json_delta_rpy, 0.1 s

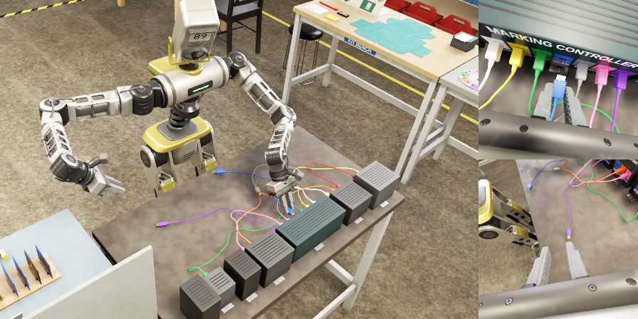R 278 -458 227, 12 70 -70, 99 -17 0, 26. L 587 48 64, 49 0 -87, 1 -100 0, 19. Base. Camera 1287 -929 1289, -54 54 -65, 66 75 8

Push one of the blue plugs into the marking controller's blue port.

{"left": {"position": {"x": 0.1, "y": 0.6, "z": -0.3}, "grip": 0.00}}
